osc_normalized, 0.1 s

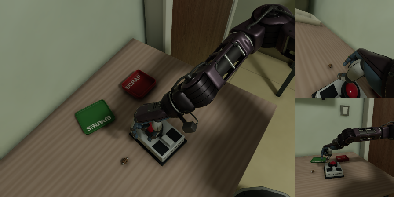R 554 -55 87, 12 31 -94, 98 13 17, 14, tips 12 20 104, 13 58 105, 5 37 63, -8 34 56, -18 33 50. Base. Camera 430 203 664, 21 -54 -82, -95 -31 -4

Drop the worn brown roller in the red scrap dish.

[0.029, 0.021, 0.001, 0.010, 0.041, -0.111, 0.62, 0.000, 0.000, 0.000, 0.000, 0.000, 0.000, 0.000, 0.000, 0.000, 0.000, 0.000, 0.000, 0.000, 0.000, 0.000, 0.000, 0.000, 0.000]
